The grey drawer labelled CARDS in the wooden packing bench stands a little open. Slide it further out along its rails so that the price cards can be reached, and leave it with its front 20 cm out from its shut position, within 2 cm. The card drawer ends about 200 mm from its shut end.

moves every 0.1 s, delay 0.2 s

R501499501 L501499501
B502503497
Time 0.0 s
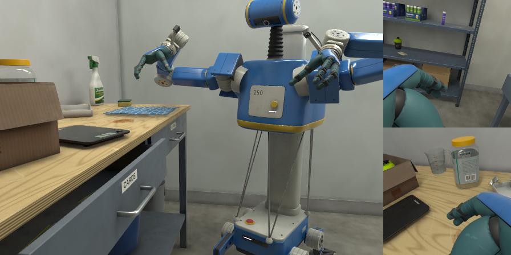C511 R464501533509567426401512498096t515488623i521606624m504606625e466505641 L575509455425564482480503598096t515512623i521394624m504394625e689488494

B506511489
B512523477
B518535466
B524544457
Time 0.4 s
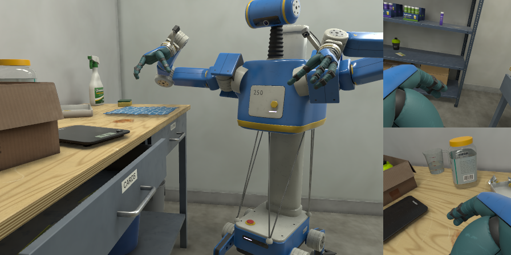C511 R463501534507567426401512501096t515488623i521606624m504606625e470505640 L571508453425564484483504598096t515512623i521394624m504394625e687488487

B529551449
B532555444
B532556442
R499499501 B532555443
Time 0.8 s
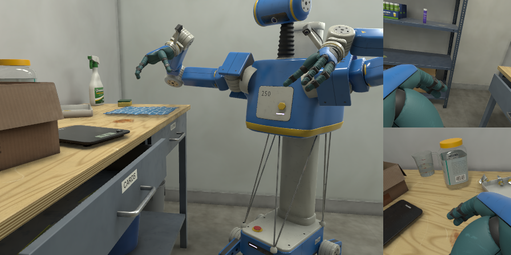C511 R465501530496567426402511515096t515488623i521606624m504606625e485505635 L560509434423564496497503600096t515512623i521394624m504394625e679488453

L499497503 B531553446
B528548450
B523541458
B518532468
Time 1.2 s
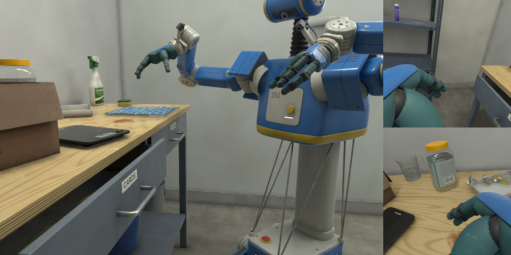C511 R465501528486567427405511529096t515488623i521606624m504606625e498505630 L545509420423564507511503599096t515512623i521394624m504394625e667488425

B511521479
B505509490
hold
hold
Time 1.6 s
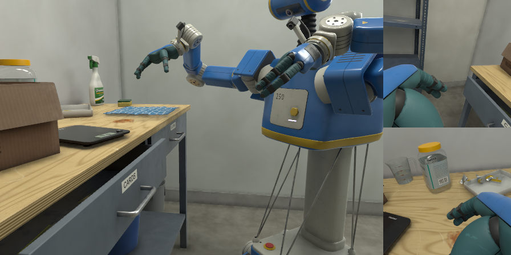C511 R464501525480567429408511537096t515488623i521606624m504606625e509505625 L535509411424564514520503598096t515512623i521394624m504394625e654487403

hold
hold
hold
hold
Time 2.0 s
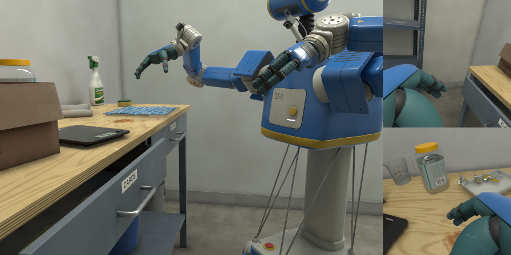C511 R464501527480567428408512537096t515488623i521606624m504606625e508505625 L535508413424564513520504598096t515512623i521394624m504394625e655487403

hold
hold
hold
L502502497498502501500t500490501i500510501m500511500
L504507493495504502500t500489501i500512501m500512500
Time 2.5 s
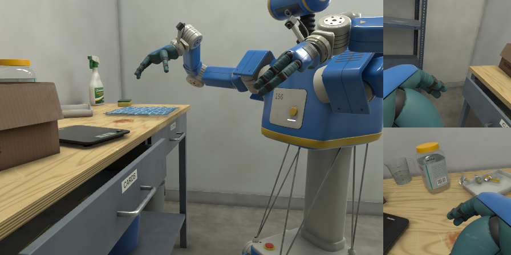C511 R464501527480567429408512537096t515488623i521606624m504606625e508505625 L535509412424564513520503598096t515512623i521394624m504394625e655488403

L506513488491508503500t500488501i500514501m500512500
L506517485488510504500t500488500i500511500m500512500
L504520484486512505500t500488500i500511500m500512500
L502522485486512505500t500488500i500511500m500512500
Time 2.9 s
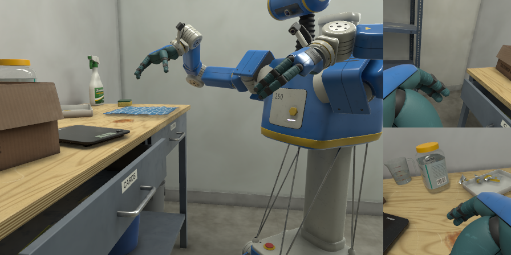C511 R464501527480567429408512537096t515488623i521606624m504606625e508505625 L536512409423563514527512595078t515500624i521408626m504406625e661495404

L499522486486513505500t500499500i500499500m500501500
L496522488485513505500t500489499i500506499m500503499
L492522490485513504500t500497500i500504500m500505500
L489521492486513504500t500496500i500504500m500505500
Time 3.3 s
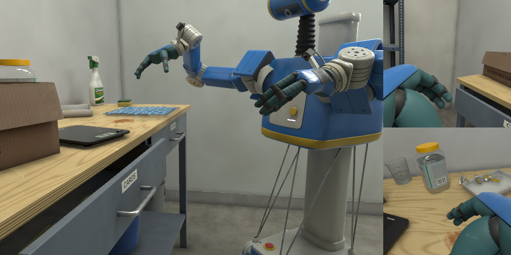C511 R464501527480567429408512537096t515488623i521606624m504606625e508505625 L536520403422561515540530587057t515489624i521418626m504417625e667502407

L486521493486513504500i500501500m500501500
Re500499500 L484521495486512504500t501483497i500511498m500504499e487522492
L480521498486512504500t500498500i500502500m500502500
L477522500486513503500t500490499i500507500m500505500
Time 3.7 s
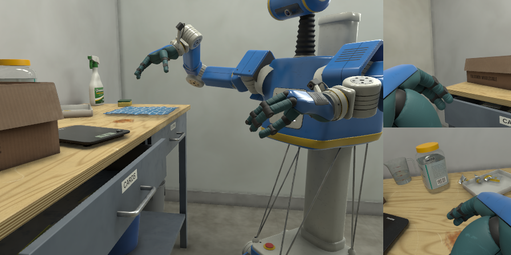C511 R464501527480567429408512537096t515488623i521606624m504606625e508505625 L532530400421560517552549569050t515486624i521421626m504421625e665509405

L474522502486513503500t499507501i500495501m500500501
L472522503485512503500
L469521505485512503500m500498500
L467520507486512502500
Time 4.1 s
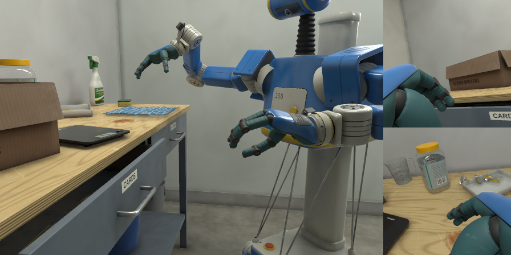C511 R464501527480567429408512537096t515488623i521606624m504606625e508505625 L521540399422559519561565545039t515479624i521426625m504424625e654525401

L465519509486511502500
L463519510486510501500
L463518511486509501500
L464517511486509501500
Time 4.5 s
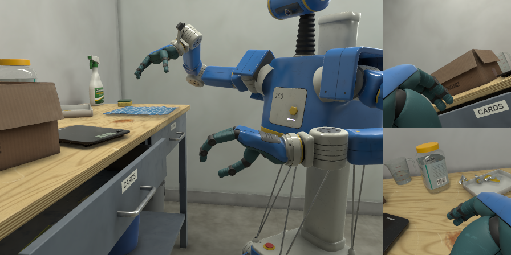C511 R464501527480567429408512537096t515488623i521606624m504606625e508505625 L507549402423561520564574520046t515483624i521423625m504422625e639535398

L467516511486508501500
L471514510487506501500
L480510507490504501500
L489506504493502501500
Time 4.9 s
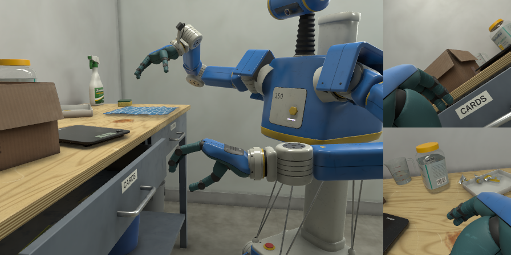C511 R464501527480567429408512537096t515488623i521606624m504606625e508505625 L492557406425564517564577497046t515483624i521423625m504422625e624540397

L496502502496501500500
hold
L501498500500500500500
hold
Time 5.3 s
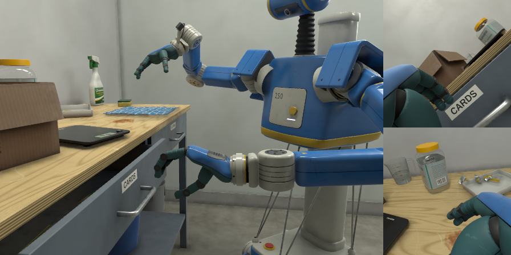C511 R464501527480567429408512537096t515488623i521606624m504606625e508505625 L487560407425565513564576488046t515483624i521422625m504422625e620541398

hold
hold
hold
L502497500
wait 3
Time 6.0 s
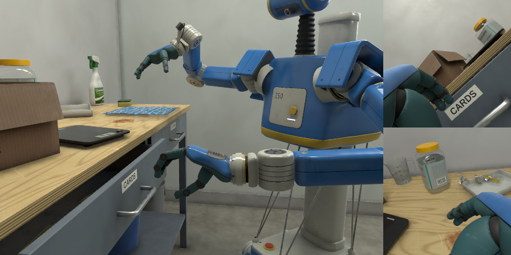C511 R464501527480567429408512537096t515488623i521606624m504606625e508505625 L488560407425564513563576489046t515483624i521422625m504422625e621541397

L495505502t500494500i500505500m500505500
L487511505
L480517507i500505500
L476520507t500496500i500505500m500505500
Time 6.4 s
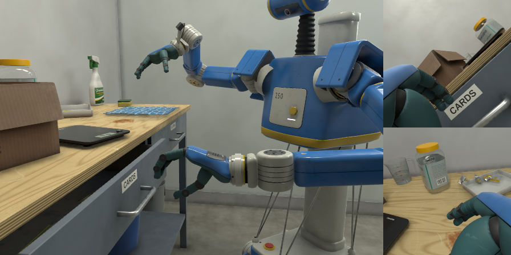C511 R464501527480567429408512537096t515488623i521606624m504606625e508505625 L486561408425564513563576489042t515481624i521425626m504424625e620542398

L476521506t500496500i500505500m500505500
L478518506i500505500
L484514504t500496500i500505500m500505500
L489509503t500496500i500505500m500505500
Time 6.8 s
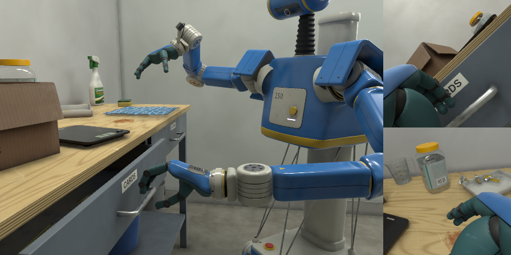C511 R464501527480567429408512537096t515488623i521606624m504606625e508505625 L477570410425564513563577489030t515476624i521431626m504430625e611549402

L495503501t500496500i500506500
L499500501t500496500i500506500m500505500
Lt500496500i500506500m500505500
Lt500496500i500506500m500505500
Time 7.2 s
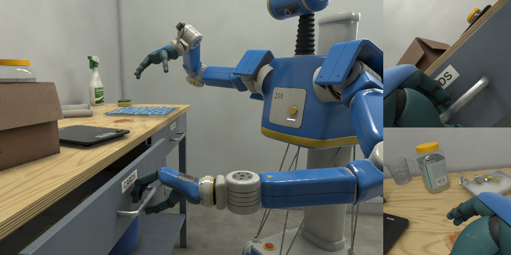C511 R464501527480567429408512537096t515488623i521606624m504606625e508505625 L472573411425564513563576489019t515471624i521438626m504436625e605552405

Lt500496500i500506500m500505500
Lt500496500i500506500m500505500
Lt500496500i500506500m500505500
Lt500495500i500501499m500505500
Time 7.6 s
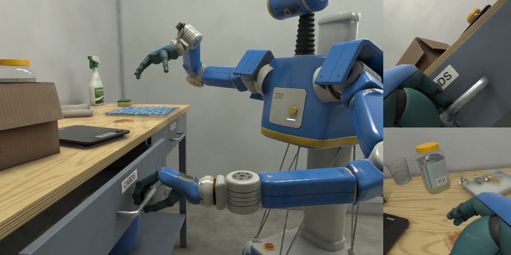C511 R464501527480567429408512537096t515488623i521606624m504606625e508505625 L472573411425564513563576489010t515467624i521443626m504442625e605552405

Lt500495500m500505500
L504500499t500495500m500504500
L508499499t500495500m500501500
L514498497t500499499i500502499m500502499
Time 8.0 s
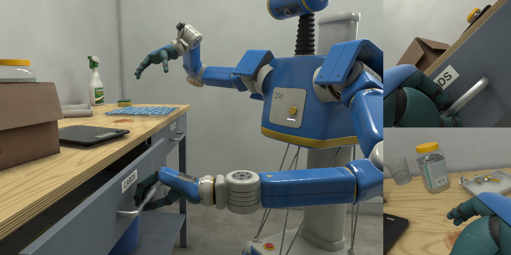C511 R464501527480567429408512537096t515488623i521606624m504606625e508505625 L473573411425565513564576489001t515461624i521443626m504447626e605552405

L523498496t501491496i499510497m500506497
L530497494t502478489i498520492m501512494
L535497493t505467481i498528486m501516491
L537497493t505466479i498528485m501515491e534504500
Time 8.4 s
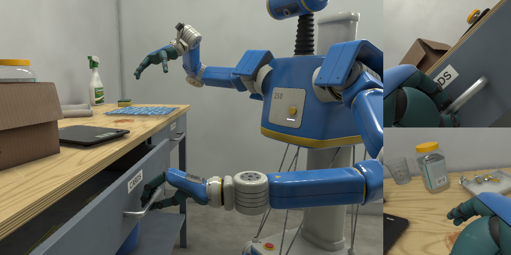C511 R463501527480567429408512537096t515488623i521606624m504606625e508505625 L479574410425565513564576489000t516456623i521444626m504447626e612552404

L537497492t505467480m500513492e534503501
L537496493m500512493
L536496493i498525487
L534496494
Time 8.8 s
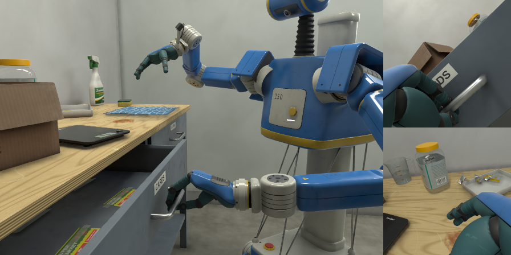C511 R463501527480567429408512537096t515488623i521606624m504606625e508505625 L493574407425565513564576489000t516454622i522446625m506449624e625553404

L531495495
L526495496
L519495497
L512495499
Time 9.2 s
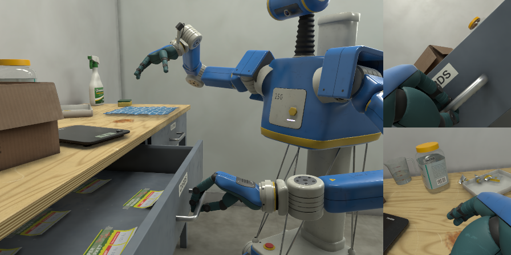C511 R464501527480567429408512537096t515488623i521606624m504606625e508505625 L504574405425565513564576489000t517454622i521446625m508449624e636552405

hold
hold
hold
L503495500t502483492i499513495m498507497
Lt501500500i500501500m500501500
